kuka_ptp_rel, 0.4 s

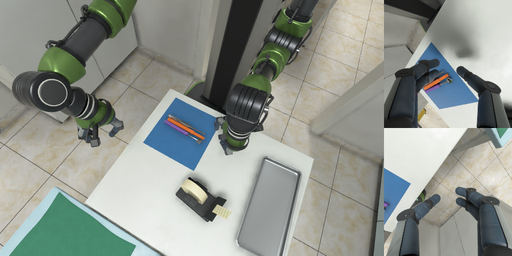R joints -15 52 35 25 -108 55, 685 -28 103, 10 -10 -99, 80 -58 14, 29, tips 0 -23 145, 12 22 146, -12 22 146. L joints 7 1 109 -10 -98 -139, 442 241 60, -26 -33 -91, 59 69 -42, 32, tips 0 25 145, 12 -24 146, -12 -25 147. Torso joints 707. Base. Camera 749 303 669, -39 -23 -89, -61 79 7

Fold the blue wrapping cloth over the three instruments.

R: PTP_REL {A1 -1.03, A2 -10.68, A3 18.95, A4 5.39, A5 -1.27, A6 16.07}
R: GRIP(28.9)
L: PTP_REL {A1 0.00, A2 0.03, A3 -0.07, A4 0.00, A5 0.02, A6 0.01}
L: GRIP(32.4)
